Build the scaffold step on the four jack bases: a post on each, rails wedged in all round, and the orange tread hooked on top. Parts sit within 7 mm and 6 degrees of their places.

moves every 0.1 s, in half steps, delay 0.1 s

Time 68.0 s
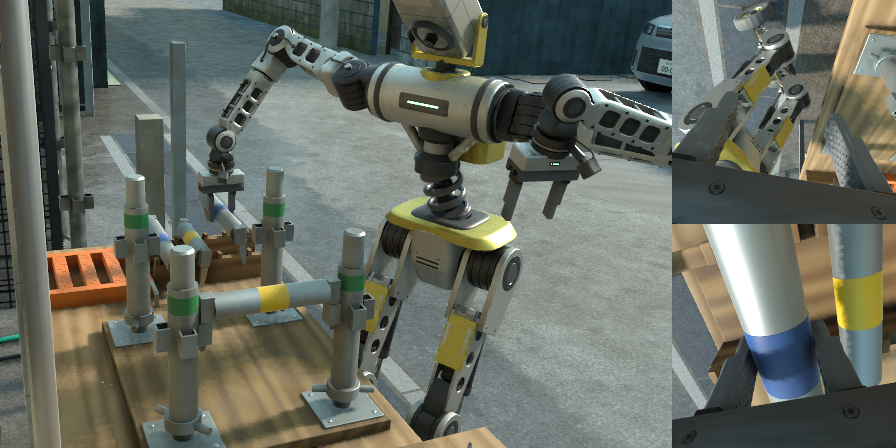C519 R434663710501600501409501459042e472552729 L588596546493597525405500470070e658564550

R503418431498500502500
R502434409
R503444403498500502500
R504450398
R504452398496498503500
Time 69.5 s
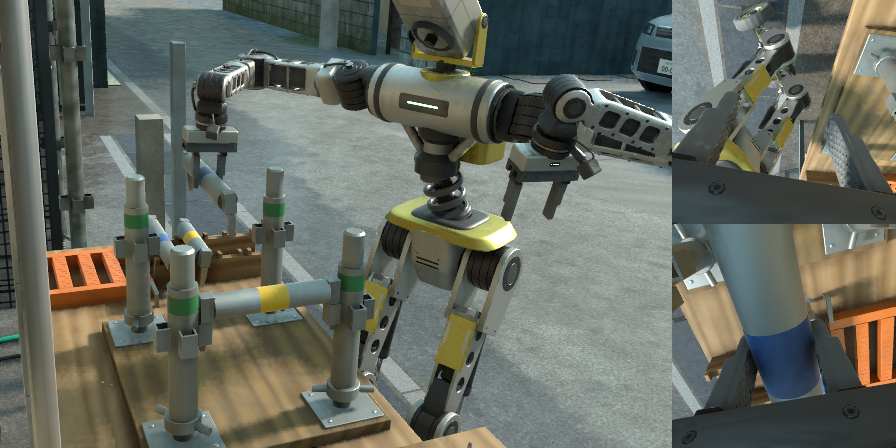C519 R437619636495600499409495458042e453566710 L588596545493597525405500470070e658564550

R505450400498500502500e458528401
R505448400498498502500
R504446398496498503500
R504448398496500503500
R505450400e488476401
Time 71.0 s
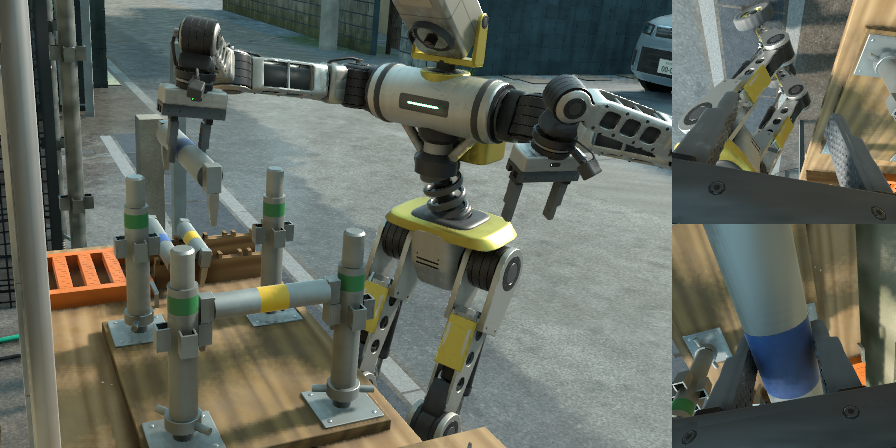C519 R439587567489599496410489459042e449557637 L588596545493597525405500470070e658564550

hold
R491518495498500502500
R481542491497500505500
R470568488
R466578485
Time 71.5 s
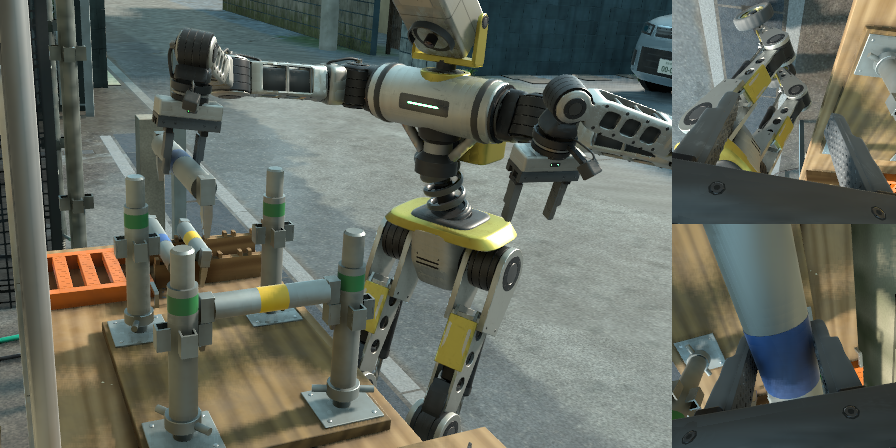C519 R436594565488599494410486459042e448559638 L588596545493597525405500470070e658564550

R463586483
R466582485
R472570488e507524489
R481556491500500502500e507516489
R491546495
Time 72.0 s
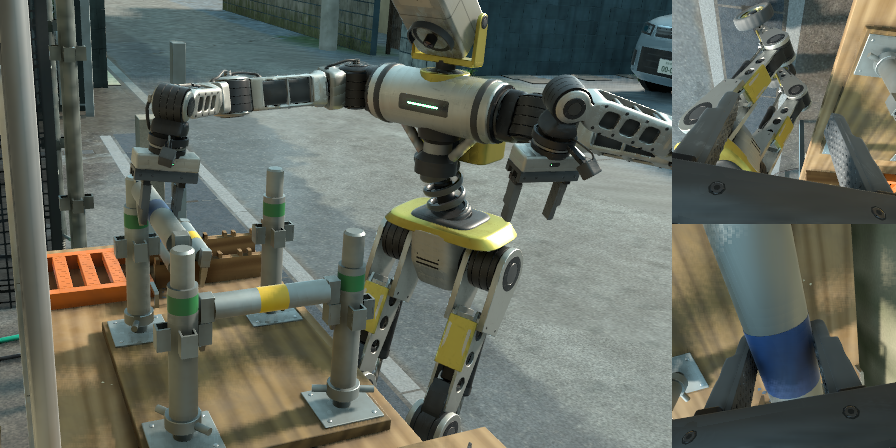C519 R427616561488599494410486459042e449569635 L588596545493597525405500470070e658564550

R498544498
R500542500
R502544502
R502544500
R500544500
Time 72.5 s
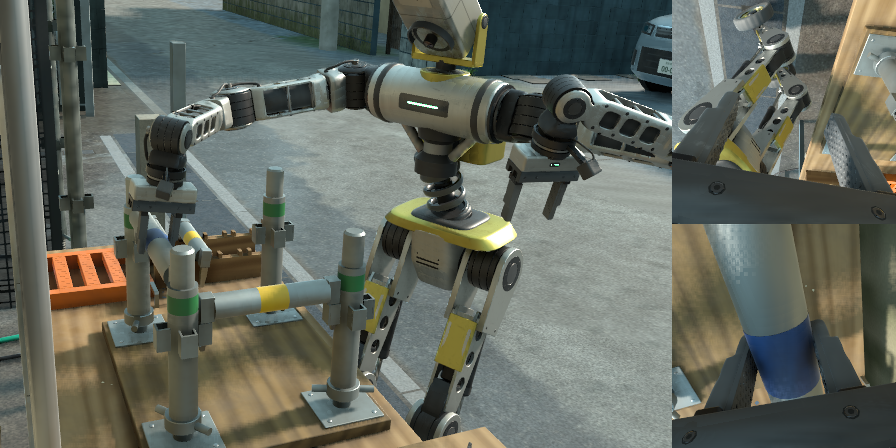C519 R426630561487599495410486459042e450575634 L588596545493597525405500470070e658564550

R500538500
R502532500
R502518500
hold
hold
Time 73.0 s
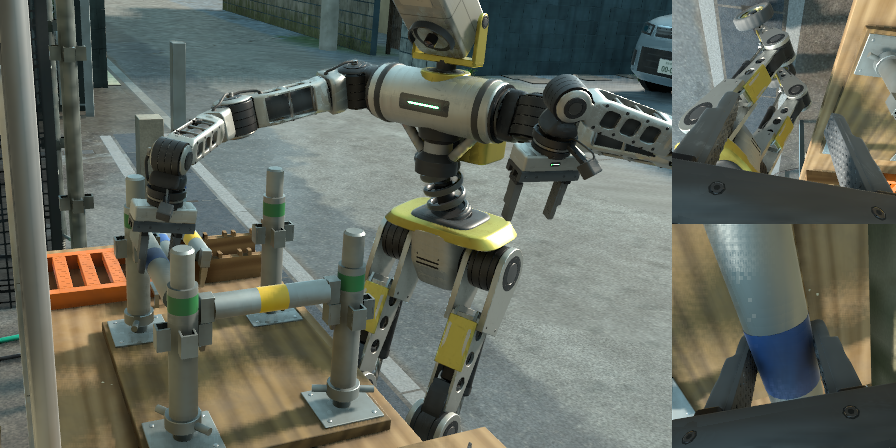C519 R426638561487599494410486459042e452580634 L588596546492597525405500470070e658564550

R502508502500500498522
R502506502
R502504502
R500494500
R500480500
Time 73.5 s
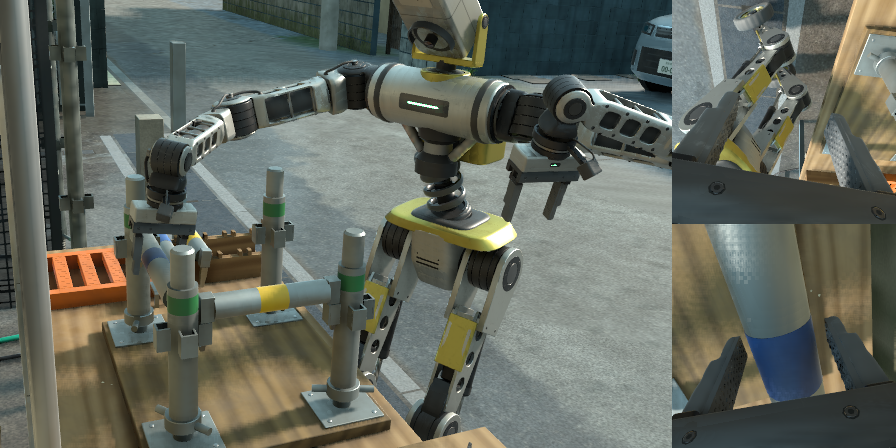C519 R426639561488599494410486459064e452580634 L588596545492597525405500470070e658564550

R500466502
R500438512e486468512
R498418527502500500500e479458527
R494426559502500502500e467464557
R494446588504500501500e465482586
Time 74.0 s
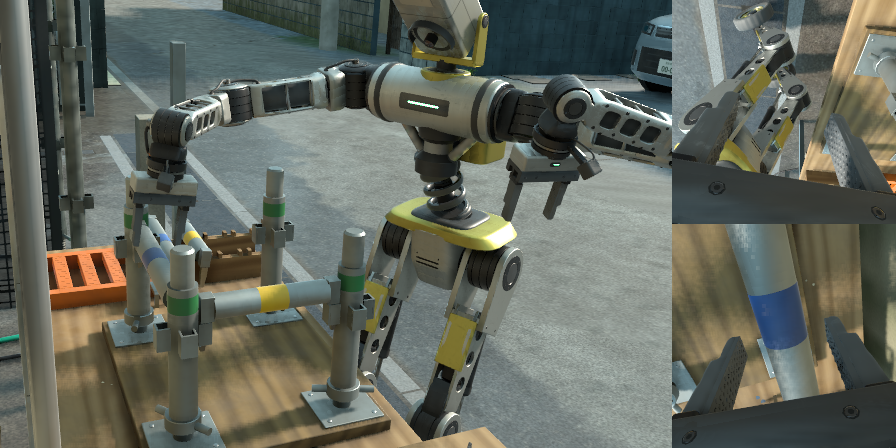C519 R426624565487599495410486459064e449574637 L588596545492597525405500470070e658564550

R492454602e468488593
R492454604e475484596
R494456604504500499500
R494456604
R492460604504502499500
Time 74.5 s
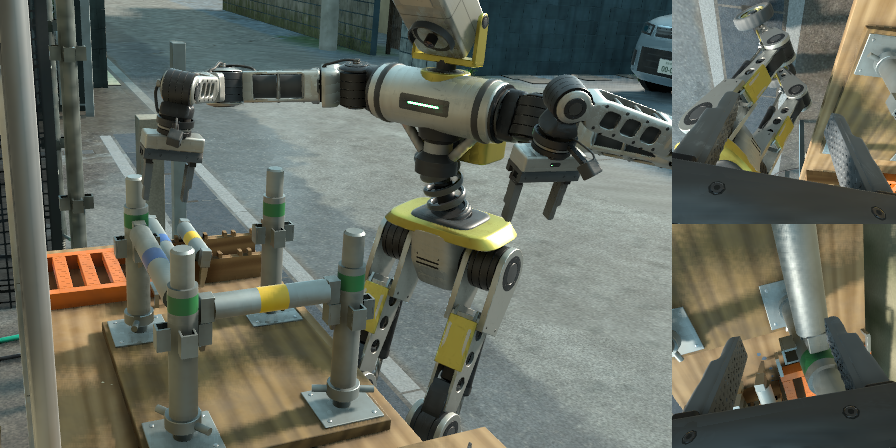C519 R424611592486599497410486458064e442569662 L588596545492597525405500470070e658564550

R492468606504502501500
R493488608
R493510610504500499500
R492534604504500499500
R493552598504500499500
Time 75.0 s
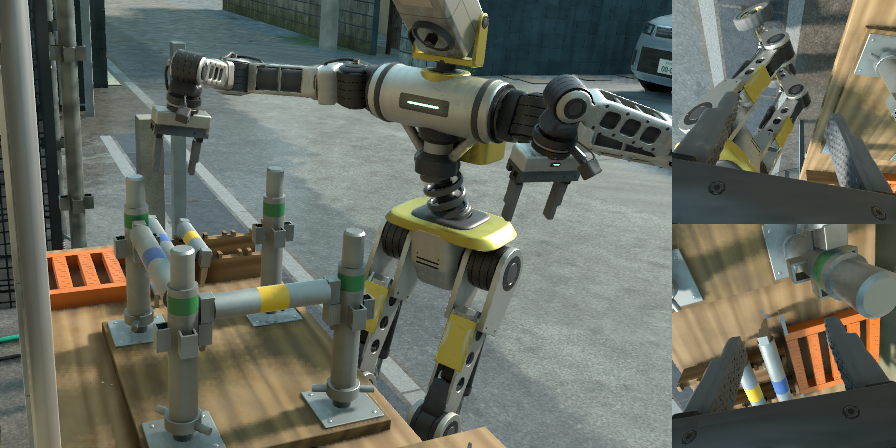C519 R422608621485599500410486459064e444567688 L588596545492597525405500470070e658564550

R493562594
R494564592504500501500
R494564590
R494564590
R492564590502502500500
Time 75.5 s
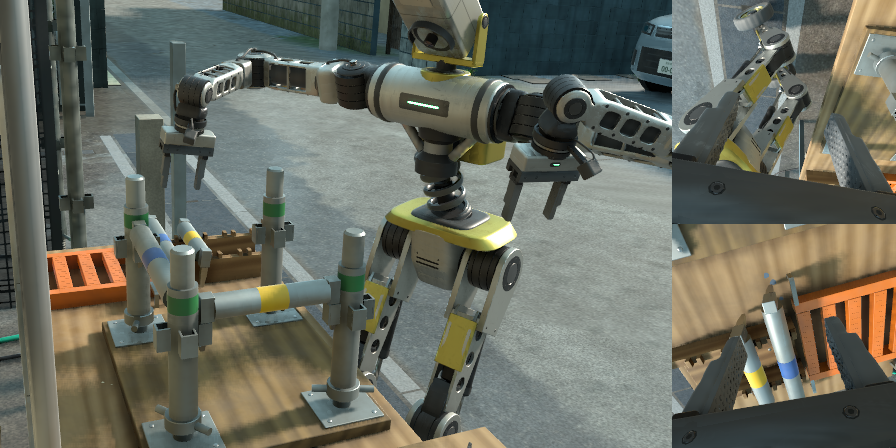C519 R421625645484599502410487458064e453566710 L588596545492597525405500470070e658564550

R492564590
R492566592502500502500
R494566592504500501500e533488536
R494564592
R492562588
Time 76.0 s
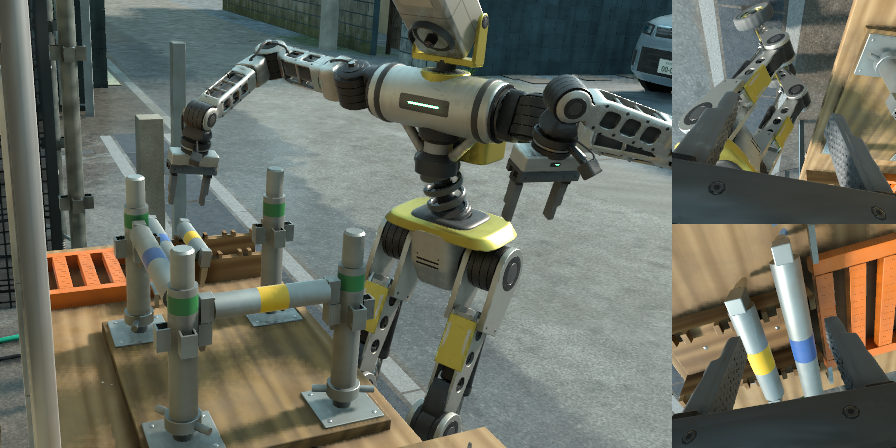C519 R419643670484599505410487459064e464561722 L588596545492597525405500470070e658564550

R494564592502500502500
R494564592
R494564590502500502500
R494562586504502501500
R495550569
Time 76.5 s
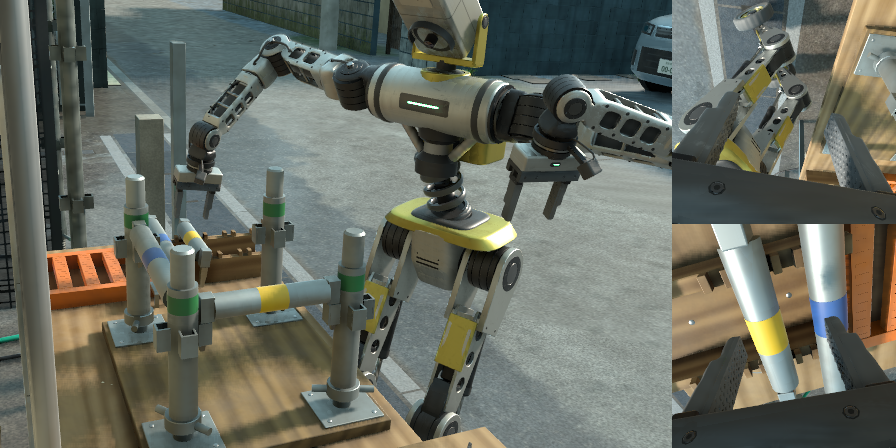C519 R418660694483598506410487459064e468558726 L588596545492597525405500470070e658564550

R497534549
R498518527
hold
hold
hold
hold
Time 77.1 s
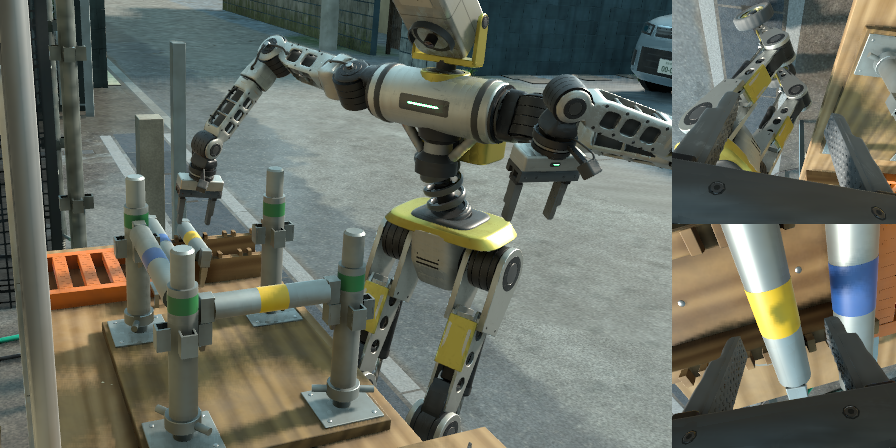C519 R417667703483598507410487459064e467558725 L588596545492597525405500470070e658564550

R500522498
R499544496
R498562498
R500566500
R500554500
